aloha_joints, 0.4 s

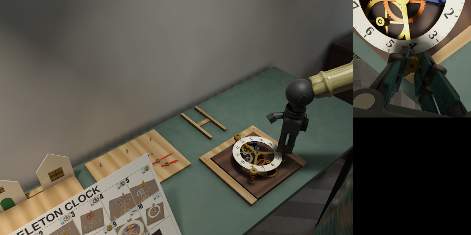R joints 101 71 51 123 -103 -64 -161, 551 -380 95, 0 1 -100, 56 -83 0, 20. Torso joints 828. Base. Camera 79 381 918, 65 -41 -64, -56 -83 -3
[1.763, 1.241, 0.896, 2.141, -1.794, -1.120, -2.811, 0.18, 0.828, 0.000, 0.000, 0.000]

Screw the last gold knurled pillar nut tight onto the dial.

[1.724, 1.242, 0.923, 2.134, -1.808, -1.119, -2.345, 0.12, 0.827, 0.000, 0.000, 0.000]
